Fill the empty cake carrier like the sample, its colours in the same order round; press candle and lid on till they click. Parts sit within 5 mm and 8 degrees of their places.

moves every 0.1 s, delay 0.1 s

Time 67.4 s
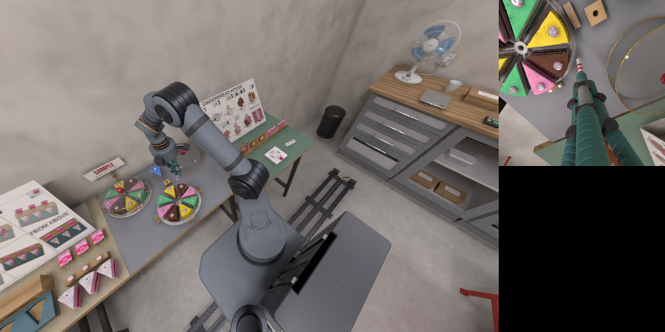C553 R412673372500600499411500545005e455564350

hold
hold
hold
hold
hold
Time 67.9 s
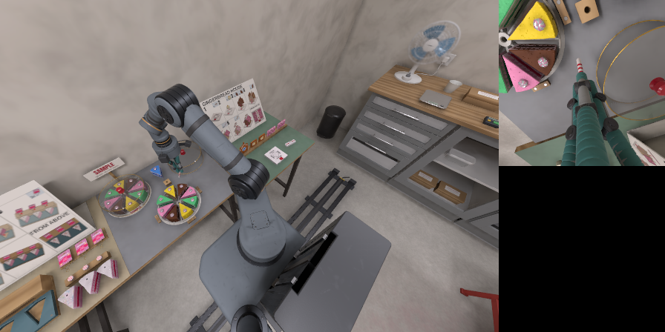C553 R412674374500600500410500544005e455565351

R490506503
R479511505
R473515506
R473517506
R479518504
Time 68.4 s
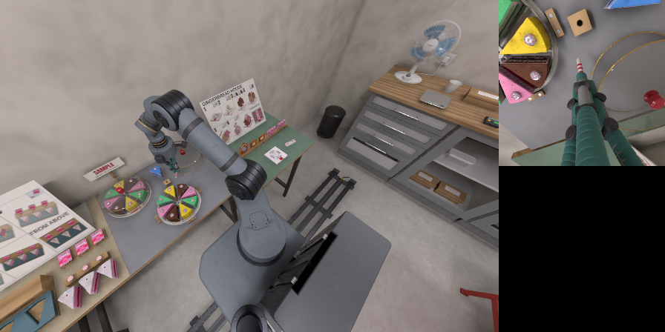C553 R402680376501600499410501544005e446573352

R486517502
R493511501
R497504500
hold
hold
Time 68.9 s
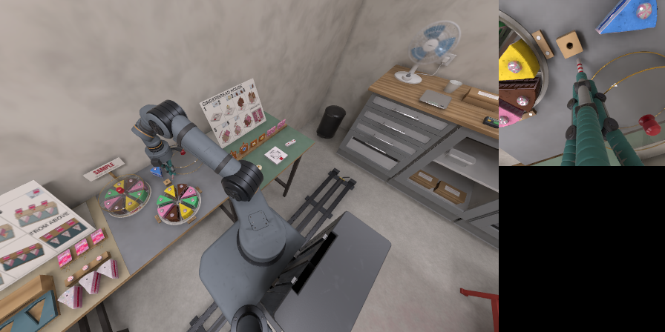C553 R398685376500600500410500544005e442578353

hold
R499500499
R497500497
R495500496
R495499496
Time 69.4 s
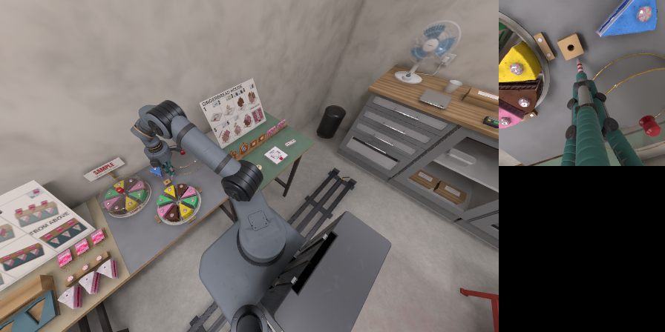C553 R396685375500600500410500544005e441578352

R495498497
R496498497
R495499496
R495499496
R495499496
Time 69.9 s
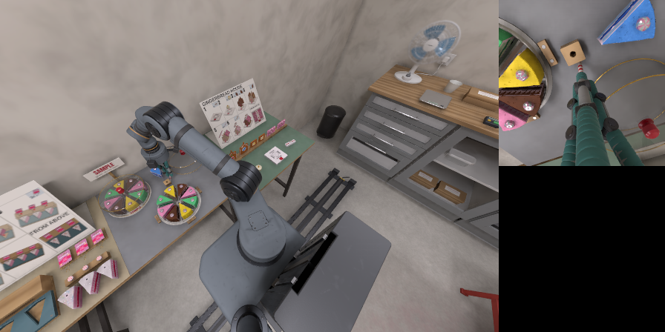C553 R394684373500600500410500544005e440578351

R495499497
R495499496
R495500496
R495500497
hold
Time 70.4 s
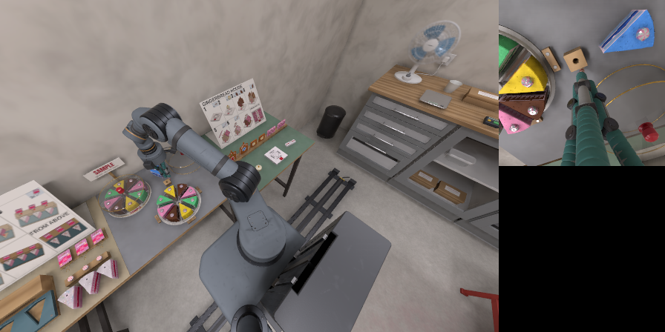C553 R392684372500600500410500544005e438579350

hold
hold
R502493501
R503485502
R503482502
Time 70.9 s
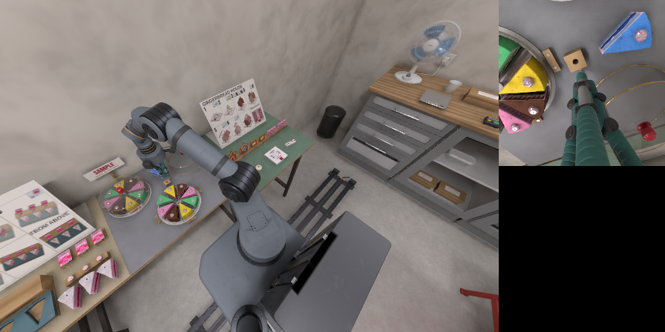C553 R392680372499600500410499544005e440577349

R502484501
R500490499
hold
hold
hold
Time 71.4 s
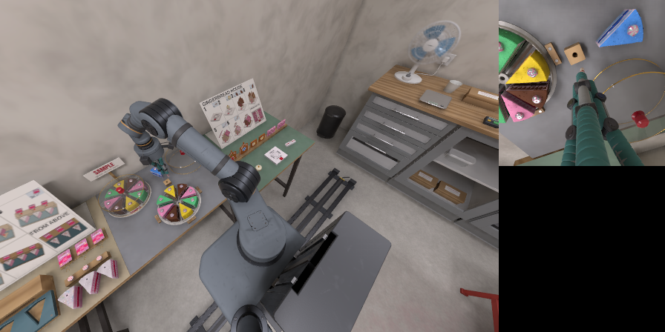C553 R393676372500600500410500544005e440574349

R503487496
R507476487
R517480469
R527492452
R531499444
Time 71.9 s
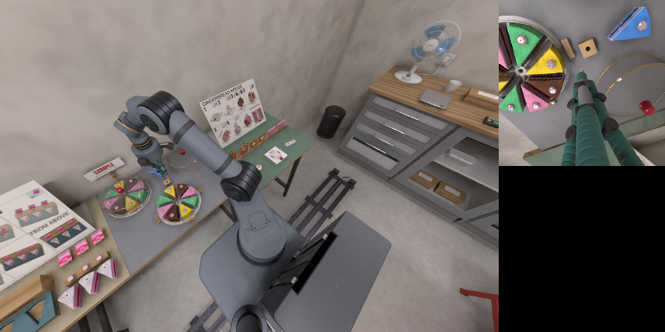C553 R399669360499600501410499544005e448563341

R532502444
R529510450e516487478
R523519460e507497484
R513525477e496507493
R504526492
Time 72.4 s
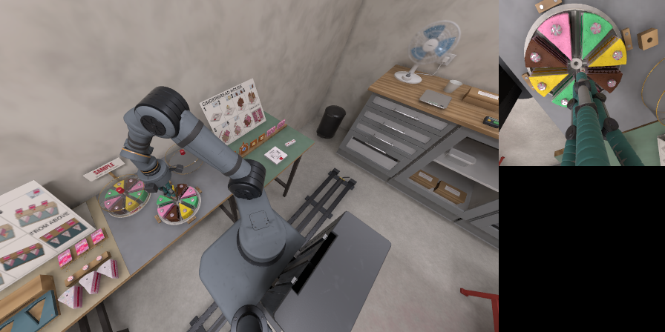C553 R413677337500600501410499544005e454558331

R500518499
hold
hold
hold
hold
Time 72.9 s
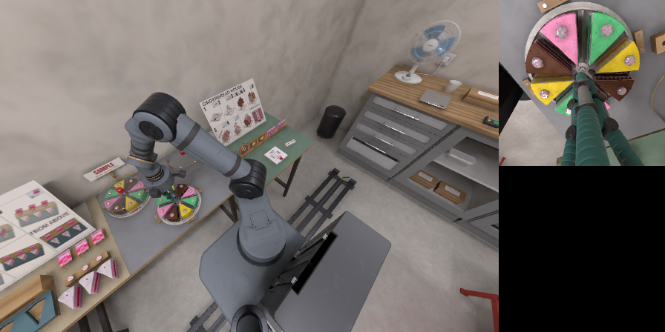C553 R413680337500600500410500544005e452560332

R501501501
R502502501
R502504501
R500505500
R499505501
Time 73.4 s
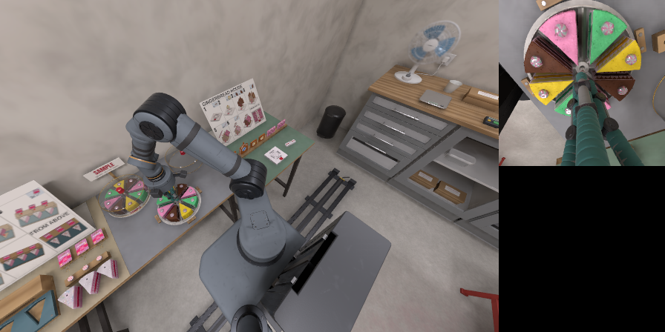C553 R414682337500600500410500544005e451561332

R499503502
R500503504
R500504503
R500505501
R500506500
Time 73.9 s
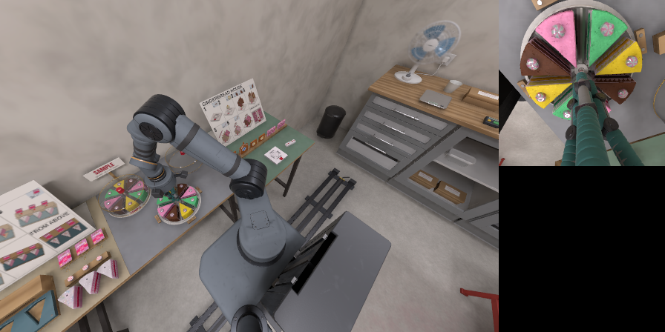C553 R413684338500600500410500544005e450563333

R500506500
R500506500
hold
R499501501500500500500
R500501500
